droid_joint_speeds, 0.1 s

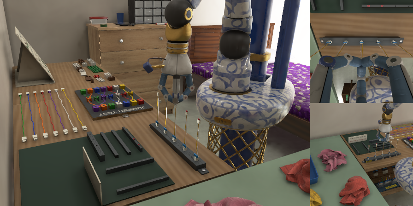R joints -12 10 -24 127 6 44 136, 396 -57 141, 0 0 -100, -88 -47 0, 0, tips 0 -8 133, 7 4 133, -7 4 133. Torso joints 479. Camera 1073 298 430, -79 -50 -36, -54 84 1

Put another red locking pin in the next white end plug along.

[0.01, 0.01, 0.00, 0.05, 0.01, -0.06, -0.03, 1.00, 0.000, 0.000, 0.000, 0.000, 0.000, 0.000, 0.000, 0.000, 0.000, 0.000]
